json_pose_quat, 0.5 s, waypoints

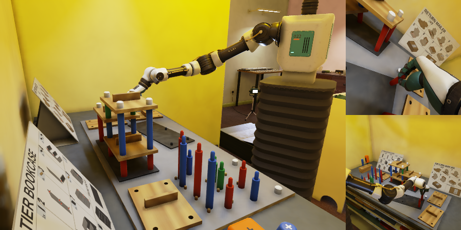R 419 -712 105, 9 -2 -100, 89 -44 8, 2, tips 15 37 124, 24 53 125, 6 56 125, -10 43 56, -22 42 51. Base. Camera 1281 143 450, -79 -54 -30, -57 82 1
{"arm": {"position": [0.419, -0.712, 0.105], "rotation": [0.030, 0.849, 0.527, 0.032], "gripper": 0.002, "thumb": [0.015, 0.037, 0.124], "index": [0.024, 0.053, 0.125], "middle": [0.006, 0.056, 0.125], "ring": [-0.010, 0.043, 0.056], "little": [-0.022, 0.042, 0.051]}, "base": [0.000, 0.000, 0.000]}

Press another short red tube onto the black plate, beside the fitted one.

{"arm": {"position": [0.420, -0.712, 0.094], "gripper": 0.000, "thumb": [0.016, 0.047, 0.120], "index": [0.022, 0.047, 0.123], "middle": [0.006, 0.050, 0.122], "little": [-0.021, 0.042, 0.051]}, "base": [0.000, 0.000, 0.001]}
